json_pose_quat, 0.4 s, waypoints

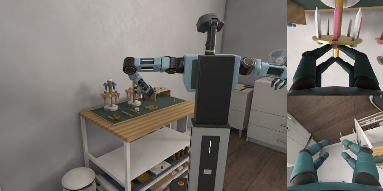R 401 -626 215, 37 18 -91, -45 90 0, 34, tips 18 -25 131, 19 25 131, -19 25 131, -19 -25 131. L 410 506 173, 86 50 -11, -51 86 -4, 15, tips 18 15 131, 19 -16 131, -19 -6 129, -19 7 129. Base. Camera -1276 296 606, 96 9 -28, 9 -100 0
{"right": {"position": [0.401, -0.626, 0.215], "rotation": [0.206, -0.224, 0.951, 0.047], "gripper": 0.034, "thumb": [0.018, -0.025, 0.131], "index": [0.019, 0.025, 0.131], "middle": [-0.019, 0.025, 0.131], "ring": [-0.019, -0.025, 0.131]}, "left": {"position": [0.410, 0.506, 0.173], "rotation": [0.649, -0.210, 0.713, 0.162], "gripper": 0.015, "thumb": [0.018, 0.015, 0.131], "index": [0.019, -0.016, 0.131], "middle": [-0.019, -0.006, 0.129], "ring": [-0.019, 0.007, 0.129]}, "base": [0.000, 0.000, 0.000]}

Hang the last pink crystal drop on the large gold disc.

{"right": {"gripper": 0.033}, "left": {"position": [0.412, 0.503, 0.173], "gripper": 0.016, "thumb": [0.019, 0.017, 0.131], "index": [0.019, -0.017, 0.131], "middle": [-0.019, -0.008, 0.129], "ring": [-0.019, 0.007, 0.130]}}
